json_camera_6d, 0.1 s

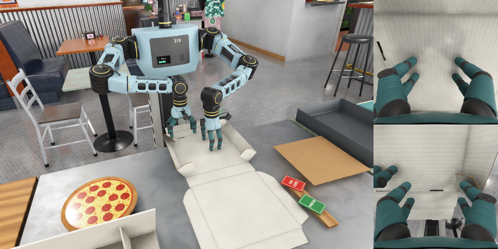R -22 30 1103, 4 87 50, -95 18 -23, 91, tips 18 -54 131, 19 53 131, -19 54 131, -19 -54 132. L 109 78 1072, 5 87 50, 29 46 -84, 70, tips 19 43 131, 19 -43 131, -19 -43 131, -19 43 131. Base. Camera 622, -5 -87 -50
{"right": {"position": [-0.022, 0.030, 1.103], "rotation": [0.294, 0.464, -0.836, -0.955, 0.183, -0.234], "gripper": 0.091, "thumb": [0.018, -0.054, 0.131], "index": [0.019, 0.053, 0.131], "middle": [-0.019, 0.054, 0.131], "ring": [-0.019, -0.054, 0.132]}, "left": {"position": [0.109, 0.078, 1.072], "rotation": [0.956, -0.182, 0.229, 0.289, 0.464, -0.837], "gripper": 0.070, "thumb": [0.019, 0.043, 0.131], "index": [0.019, -0.043, 0.131], "middle": [-0.019, -0.043, 0.131], "ring": [-0.019, 0.043, 0.131]}, "base": [0.000, 0.000, 0.000]}

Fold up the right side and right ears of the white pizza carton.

{"right": {"position": [-0.033, 0.002, 1.095], "rotation": [0.295, 0.470, -0.832, -0.954, 0.193, -0.229], "gripper": 0.092, "thumb": [0.018, -0.054, 0.131], "index": [0.019, 0.054, 0.131], "middle": [-0.019, 0.055, 0.132], "ring": [-0.019, -0.054, 0.132]}, "left": {"position": [0.111, 0.089, 1.080], "rotation": [0.956, -0.185, 0.228, 0.289, 0.462, -0.839], "gripper": 0.055, "thumb": [0.018, 0.040, 0.132], "index": [0.019, -0.039, 0.132], "middle": [-0.019, -0.040, 0.132], "ring": [-0.019, 0.040, 0.132]}, "base": [0.000, 0.000, 0.000]}
